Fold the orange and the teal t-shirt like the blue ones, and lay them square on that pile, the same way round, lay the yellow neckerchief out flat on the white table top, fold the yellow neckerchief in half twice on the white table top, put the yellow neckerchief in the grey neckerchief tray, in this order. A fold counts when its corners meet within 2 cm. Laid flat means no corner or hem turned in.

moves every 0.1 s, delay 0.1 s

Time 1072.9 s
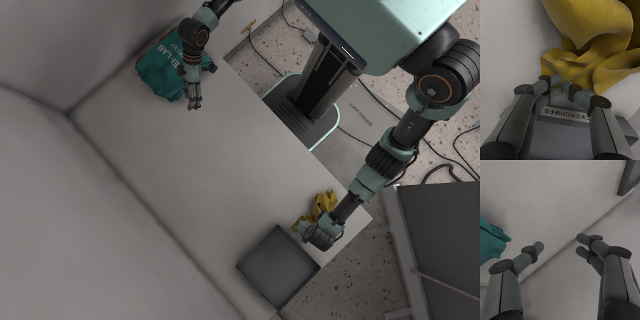C584 R461780331485576437537445425050t500466645i512533647m488533646e526733423 L562827219495600501579504438000t500511646i512495648m488495648e608733272

Lt500469480i500523486m500523486
Lt500472481i500524486m500519488
Lt500473482m500516490
L502505500
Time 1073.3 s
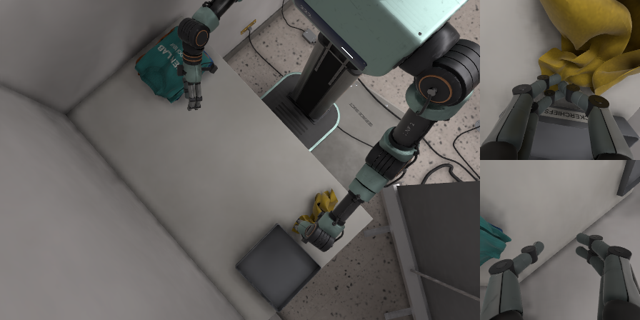C584 R461780330485576437537445425050t500466645i512533647m488533646e526733424 L562827219495600501579504438000t500505645i512494647m488504644e608733273

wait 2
L501505500
hold
L501505501501499501500
hold
L502505500501500501500
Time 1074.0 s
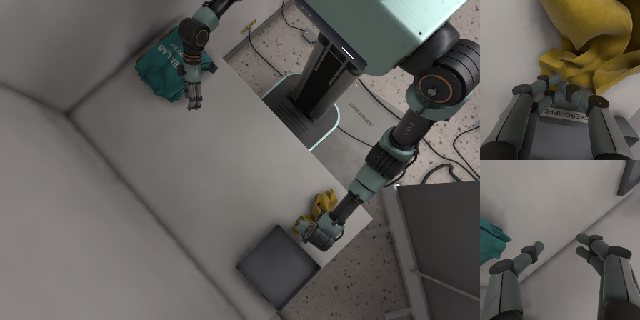C584 R461780330485576437537445425050t500466645i512533647m488533646e526733424 L562827219495600501579505439000t500505645i512494647m488504644e608733272

L501505500502500501500
L501505501502500502500
hold
L502505500501500501500
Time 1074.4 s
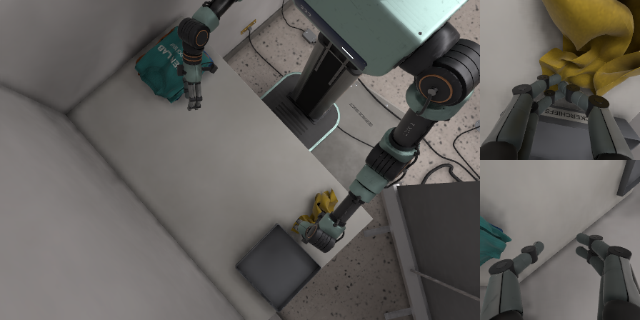C584 R461780330485576437537445425050t500466645i512533647m488533646e526733424 L562827219493600503579507439000t500505645i512494647m488504644e608733272

L502505500502500501500
hold
hold
hold
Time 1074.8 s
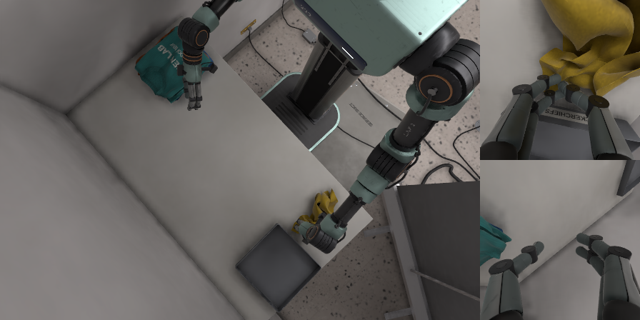C584 R461780330485576437537445425050t500466645i512533647m488533646e526733424 L562827219492600504579509439000t500505645i512494647m488504644e608733271

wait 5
L501504500
L501502501
L502499501
L503497501t500474483
L502495500
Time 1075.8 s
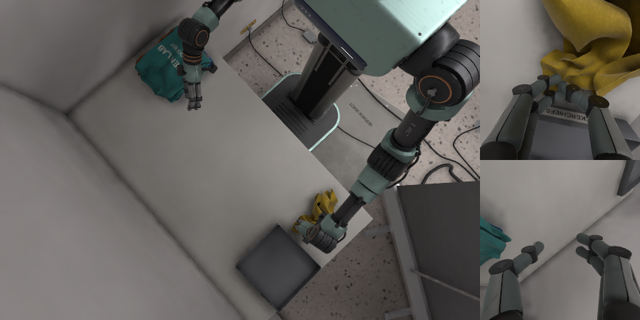C584 R461780330485576437537445425050t500466645i512533647m488533646e526733424 L562826219492600504579509439000t500505644i512494647m488504643e609733272

L502493500
L502492500
L502492500
L502495500
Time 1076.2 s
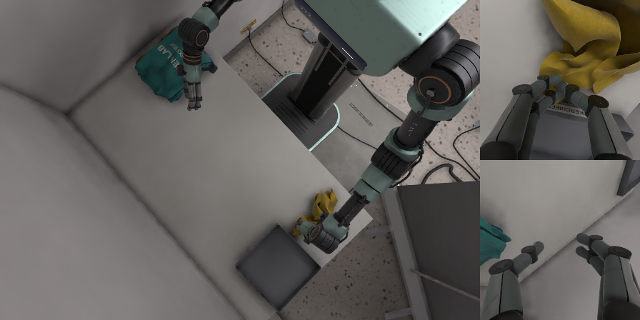C584 R461780330485576437537445425050t500466645i512533647m488533646e526733424 L563823220492600504579509439000t500504644i512494647m488505643e612733273

hold
hold
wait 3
L500503499
hold
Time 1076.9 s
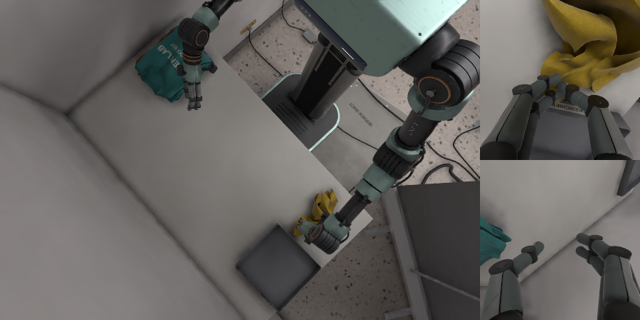C584 R461780330485576437537445425050t500466645i512533647m488533646e526733424 L563822220492600504579509439000t500504644i512494647m488505643e613733273

hold
L501502499
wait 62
L501499500500500501500
L501496500500500502500
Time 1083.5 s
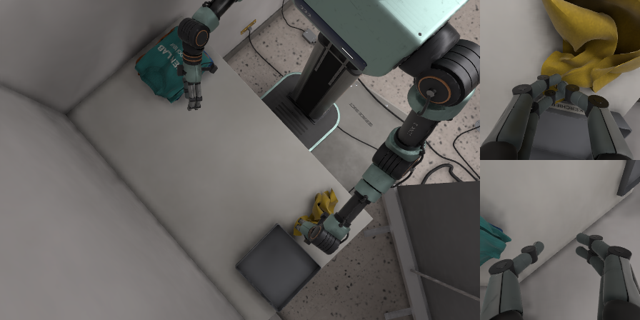C584 R461780330485576437537445425050t500466645i512533647m488533646e526733424 L563822220492600504579509439000t500504644i512494647m488505643e613733273

L502490501500500503500
L501484501500500504500
L501477503500499505500
L501472503499499506500
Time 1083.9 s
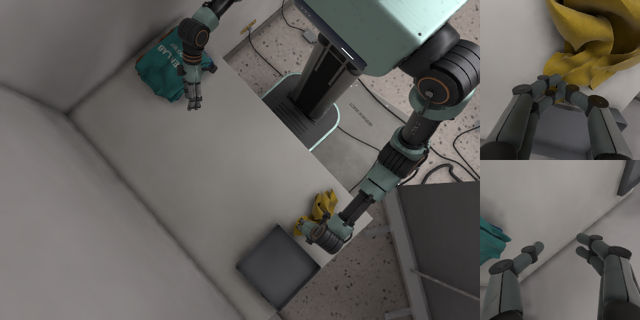C584 R461780330485576437537445425050t500466645i512533647m488533646e526733424 L563817220488599504579512439000t500504644i512494647m488505643e618733274

L501470505499499506500
L499470505500499507500
L498470505500499507500
L498469505500500507500
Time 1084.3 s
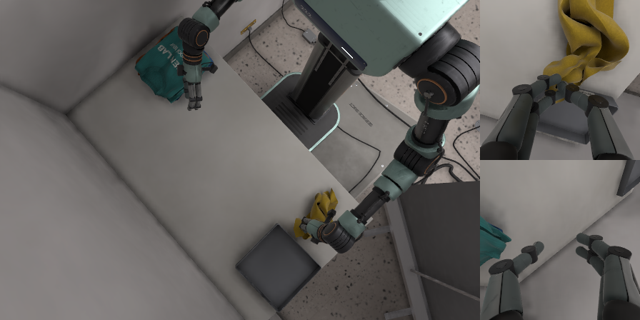C584 R461780330485576437537445425050t500466645i512533647m488533646e526733424 L562804222480598502578518440000t500504644i512494647m488505643e629731275

L497470505500500506500
L497470506500499507500
L497471506500499507500
L497469506500499507500
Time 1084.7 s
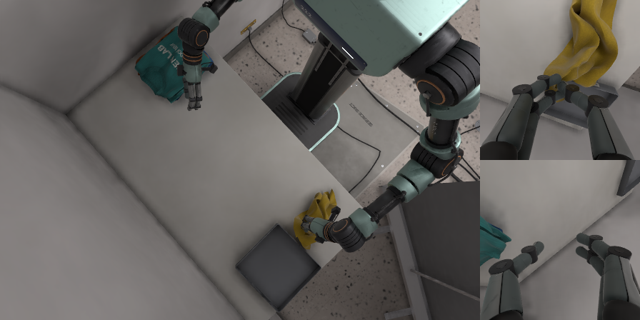C584 R461780330485576437537445425050t500466645i512533647m488533646e526733424 L560791224471596501577524441000t500504644i512494647m488505643e638727273

L496469506501500508500
L495470507502501509500
L493471506502501510500
L493472506502501510500
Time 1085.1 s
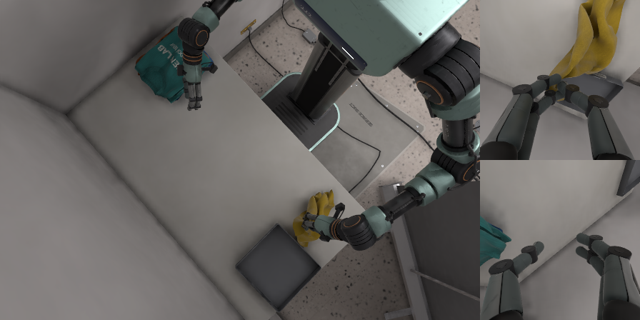C584 R461780330485576437537445425050t500466645i512533647m488533646e526733424 L557778227461592502574533442000t500504644i512494647m488505643e648719269

L492472506502501509500
L491473507502501509500
L489473507502501509500
L489473507501501509500
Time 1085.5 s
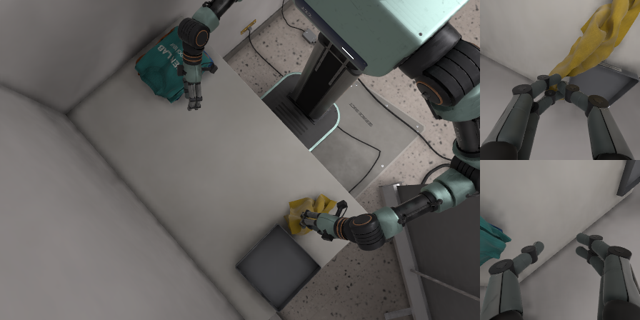C584 R461780330485576437537445425050t500466645i512533647m488533646e526733424 L553765230449586504569543442000t500504644i512494647m488504643e654710263

L489473506501501509500
L490473507502501509500
L490474507502501509500
L489474507502501510500
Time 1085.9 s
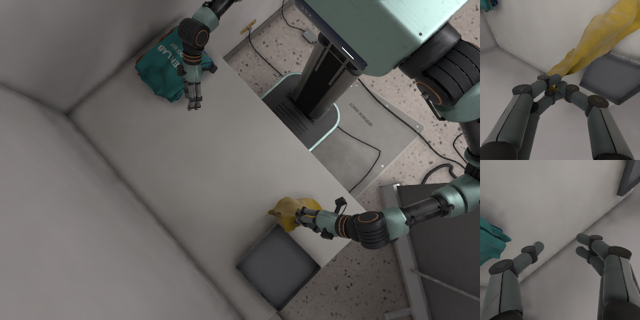C584 R461780330485576437537445425050t500466645i512533647m488533646e526733424 L546754233439579506563552442000t500504644i512494647m488504643e657702258

L489473507502501510500
L489473507502502509500
L489473506501502509500
L489473506501502508500
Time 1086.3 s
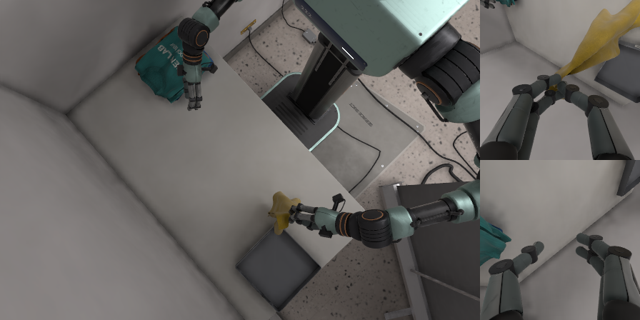C584 R461780330485576437537445425050t500466645i512533647m488533646e526733424 L540742236430571508555561443000t500504644i512494647m488504643e659695253

L490473506501502508500
L490473506501502507500
L490474506501502507500
L488474506501502507500
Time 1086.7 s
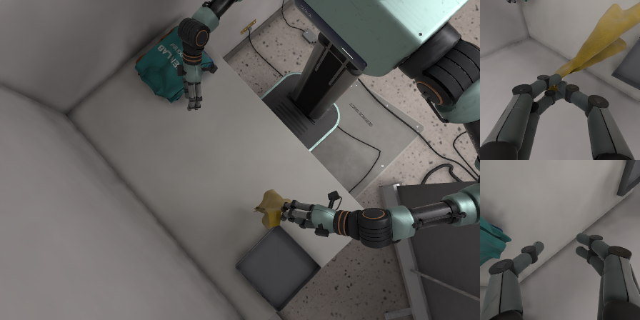C584 R461780330485576437537445425050t500466645i512533647m488533646e526733424 L533731238423563510547567442000t500504644i512494647m488504643e657693251

L488474506501503507500
L488474505500503507500
L488475505500502507500
L487476505501502507500
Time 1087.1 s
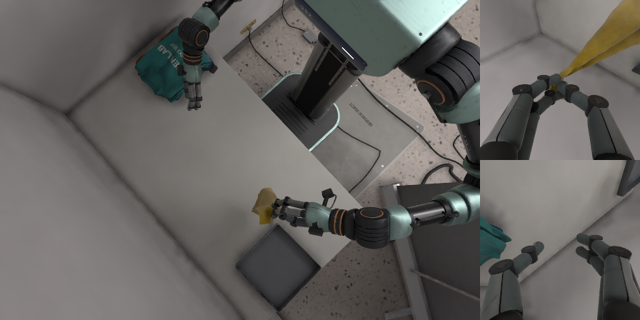C584 R461780330485576437537445425050t500466645i512533647m488533646e526733424 L525719240418555513539571441000t500504644i512494647m488504643e652700251

L486476505501502507500
L485476505501502507500
L485477505500502507500
L485477504500503507500
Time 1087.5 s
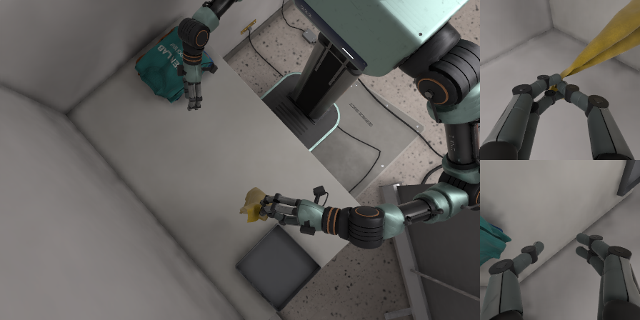C584 R461780330485576437537445425050t500466645i512533647m488533646e526733424 L517709243413547515530575441000t500504644i512494647m488504643e642710253

L487480503500502506500
L491485502500502505500
L496491502
L500495501500501502500
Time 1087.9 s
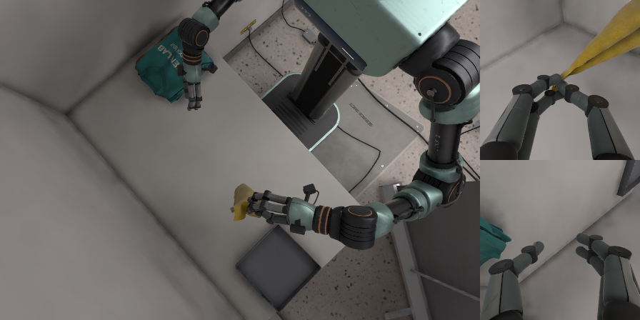C584 R461780330485576437537445425050t500466645i512533647m488533646e526733424 L510700244410540518523577441000t500504644i512494647m488504643e630718254

Lt500480487i500518490
L504501499
hold
Lt500487493i500511494m500506496
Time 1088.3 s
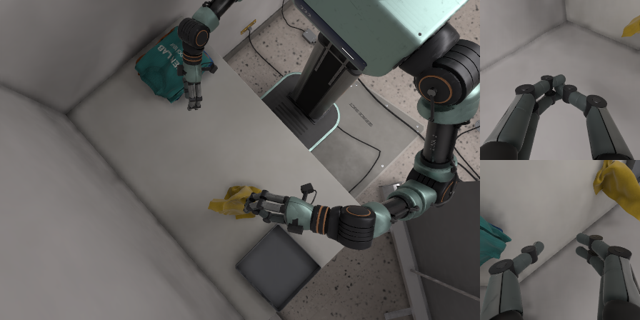C584 R461780330485576437537445425050t500466645i512533647m488533646e526733424 L508698245410539518521578441000t500500642i512500645m488505643e628719254

Lt500489494i500510495m500505497
Lt500490494i500509495m500504497
L506501499t500492496i500507496m500503498
L507500500t500496498i500504498m500500499
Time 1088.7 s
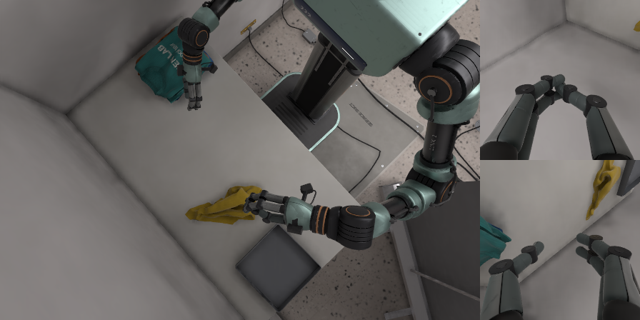C584 R461780330485576437537445425050t500466645i512533647m488533646e526733424 L508698245410539518521578441000t500501643i512499645m488503643e627719254

Lt500499499i500502499m500498501
Lt500503501i500499500m500495503
Lt500505501i500499500m500494503
Li500499500
hold
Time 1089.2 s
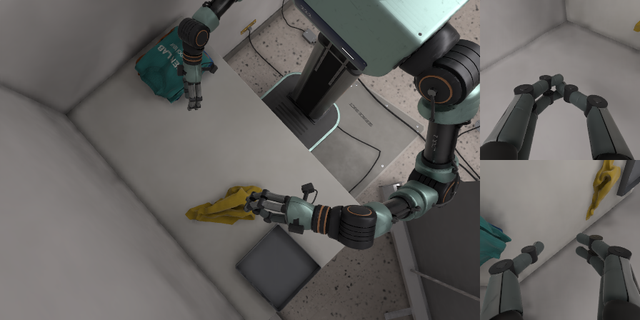C584 R461780330485576437537445425050t500466645i512533647m488533646e526733424 L509697245410539518521578440000t500502643i512497646m488502644e628718254

Lm500494502
Lt500504501m500493503
Li500499500
Lm500492503
Lt500505501
hold
Lt500506501m500491504
L505502499i500498501m500491504
Lm500490504
hold
B503500497
B512499486
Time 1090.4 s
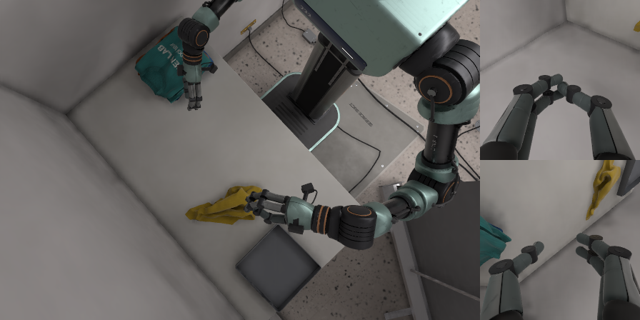C584 R461780330485576437537445425050t500466645i512533647m488533646e526733424 L509698245410539518521578441000t500505642i512496646m488502643e628718254

B525496469
Li500501500 B539493451
B550490439
Lt500505501 B557489431
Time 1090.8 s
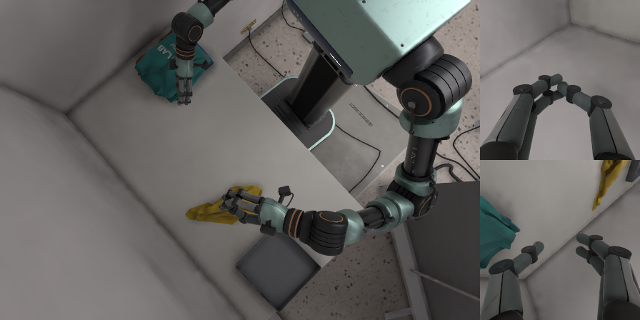C584 R451780335479576439530445422050t500466645i512533647m488533646e523733423 L490698245412538527515578439000t500505642i512496646m488502643e612719246

L501498508 B559488429
L506495512 B554489433
B544491444
B533494457
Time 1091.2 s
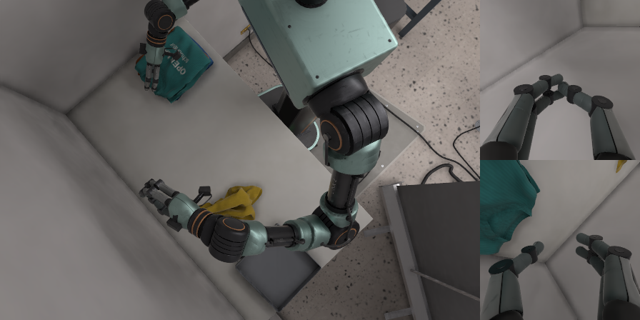C584 R425781350468576444514445418050t500466645i512533647m488533646e516731426 L445698256419539544503578437000t500505641i512497646m488502643e568720232

L513499493 B520497473
Lt500498500i500503499m500500499
L508501491t500506503i500499501m500499501
L507500495500499501500t500505503m500500501
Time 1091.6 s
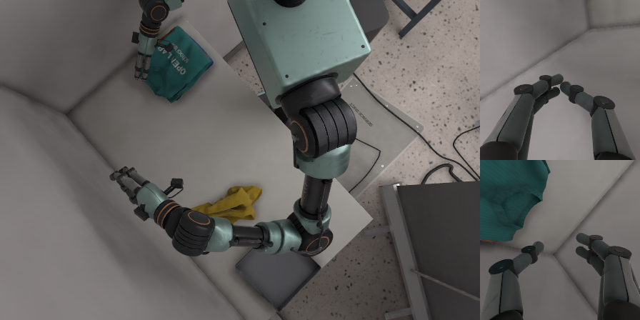C584 R420780356464576446508445417050t500466645i512533647m488533646e514731426 L434698260422539550499578437000t500508642i512497646m488493646e550718226

Lt500503502m500500501
Li500499500
Lt500498500
Lt500498500m500502499
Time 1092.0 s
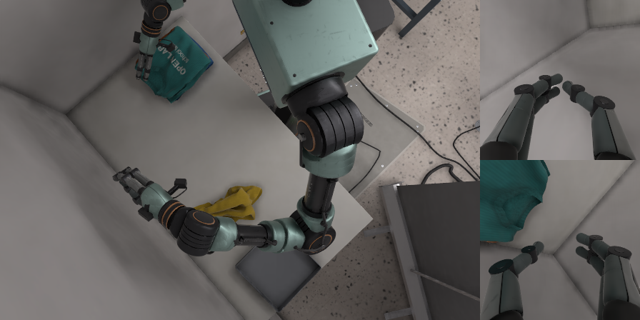C584 R421780357464576446509445417050t500466645i512533647m488533646e514732426 L435698260422539549499578437001t500512645i512496647m488493647e550719227

Lt500497501m500502500
hold
Lt500494497i500506497m500506497
R502499500 Lt500487493i500512494m500512494
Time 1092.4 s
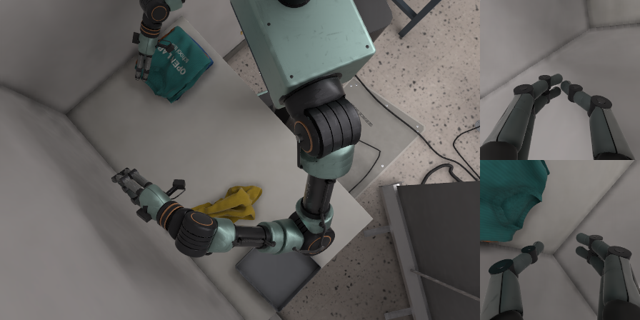C584 R420780356464576446509445417050t500466645i512533647m488533646e514732425 L435698260422539549499578437000t500509646i512496647m488495647e550719227

R500500500 L504503496500499499500t500493495i500505496m500506496
L505506494500499498500t500509501i500488501m500488501
L509512492500497496500t500522502i500476502m500479502
L513518489501496494500t500523503i500478502m500474502
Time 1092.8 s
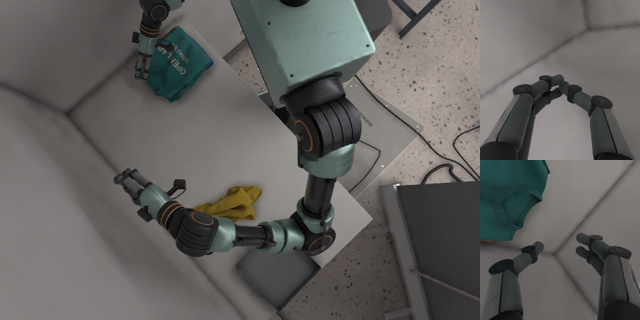C584 R420780357464576446509445417050t500466645i512533647m488533646e514732425 L435699259422540548501578437000t500509643i512495645m488495645e550719227

L517526486501494491500i500480501
L518532484501493489500i500489500
L518535484501492488500t500503500m500495500
L518537483501492487500
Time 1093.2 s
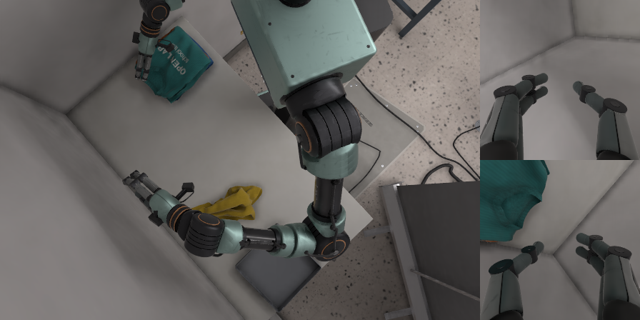C584 R420780357464576446509445417050t500466645i512533647m488533646e514732426 L440710255424550542517577439040t500529646i512473647m488472647e558716224

L517537483501492487500
L517537483501491486500
L517536485501491487500
L516537486501492487500
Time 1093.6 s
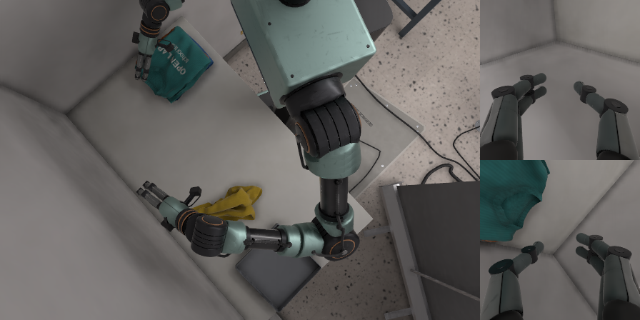C584 R420780357464576446509445417050t500466645i512533647m488533646e514732426 L445726249431563535539573444042t500530646i512471647m488471647e564715225

L515538486501492486500
L514538487501492486500
L513539488501492487500
L513539488501492487500
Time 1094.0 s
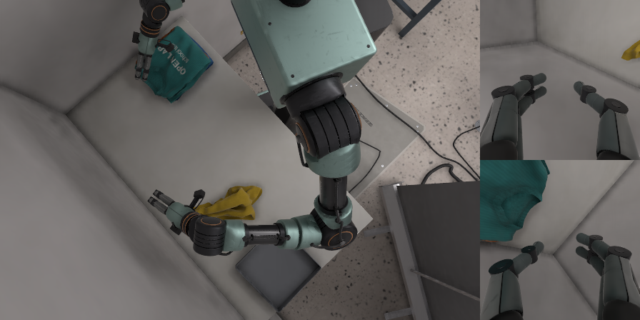C584 R420780357464576446509445417050t500466645i512533647m488533646e514732426 L450742244441575529558565451042t500530646i512471647m488471647e564719230

L513539488499492486500
L512538489497493487500
L511538490496494487500
L511539490495495487500
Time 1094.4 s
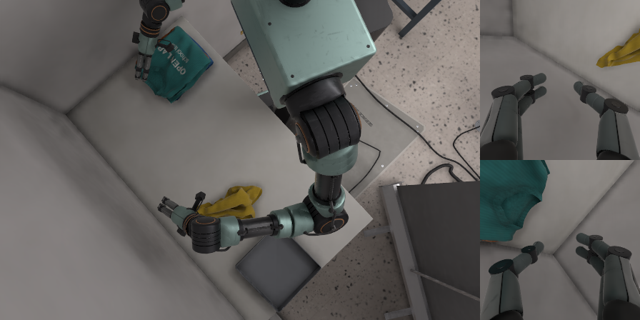C584 R420780357464576446509445417050t500466645i512533647m488533646e514732425 L455758241453586522574552457042t500530646i512471647m488471647e561726239

L510540490495495487500
L510540490495494487500
L509539491495494487500
L509540491495494487500
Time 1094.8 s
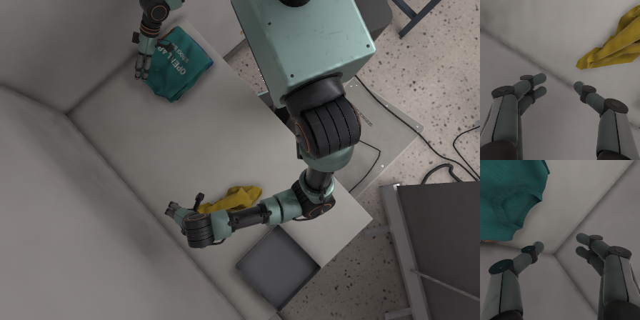C584 R420780357464576446509445417050t500466645i512533647m488533646e514732425 L458774237469594513585534460042t500530646i512471647m488471647e555733249

L508540492496494487500
L507541492495494487500
L506541494495495488500
L506541495496497490500
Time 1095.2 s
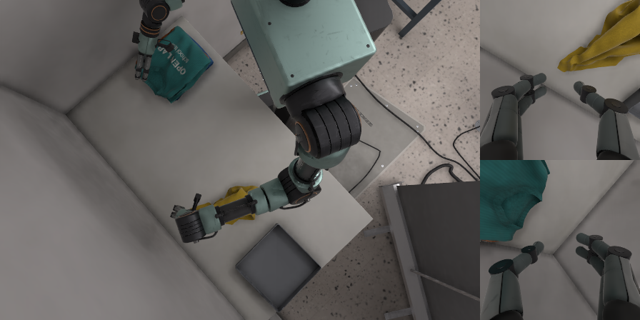C584 R420780357464576446509445417050t500466645i512533647m488533646e514732425 L461791234486599506593515466042t500530646i512471647m488471647e547736257

L505542495497498492500
L504540494497498494500
L504536495497499495500
L503529496498499497500
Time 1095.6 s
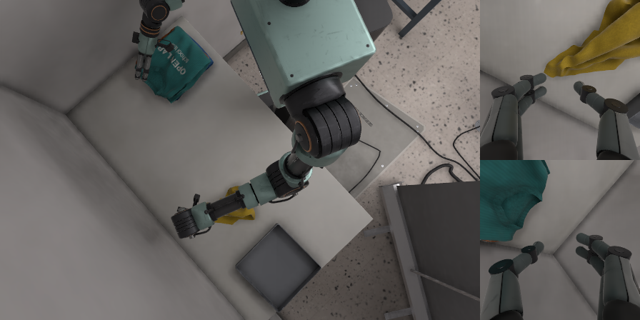C584 R420780357464576446509445417050t500466645i512533647m488533646e514732425 L462808232498600502595502469042t500530646i512471647m488471647e539737262

L502521497499499498500
L502513498499500499500
L502507499
hold
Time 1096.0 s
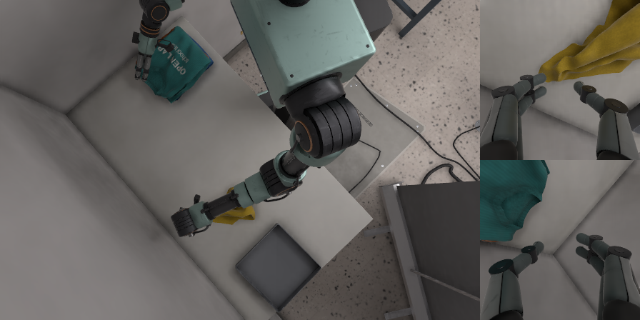C584 R420780357464576446509445417050t500466645i512533647m488533646e514732425 L463816231501600500595499469042t500530646i512471647m488471647e534736263

hold
L502500499500499500500
hold
hold
hold
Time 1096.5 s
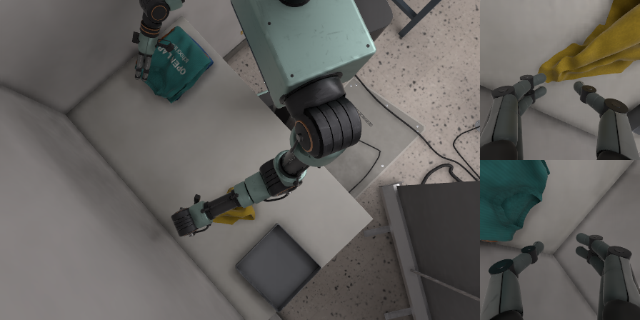C584 R420780357464576446509445417050t500466645i512533647m488533646e514732425 L463816231501600500595499469042t500530646i512471647m488471647e534736263

hold
hold
L501500500
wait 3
L502502499
